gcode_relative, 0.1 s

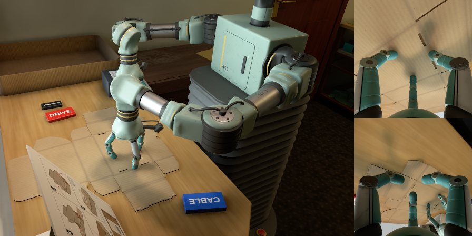R 433 -143 913, 0 14 -99, -2 99 14, 40, tips 0 -28 133, 24 14 133, -24 14 133. L 527 70 857, 0 -1 -100, -1 100 -1, 75, tips 0 46 147, 40 -22 147, -39 -23 146. Base. Camera 773 750 1482, -43 -71 -55, -88 48 6

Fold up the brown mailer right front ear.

T1 G91 G1 X-0.2 Y0.2 Z-7.5
T2 G91 G1 X0.0 Y0.0 Z0.0 A0.0 B0.0 C0.0 S77.5
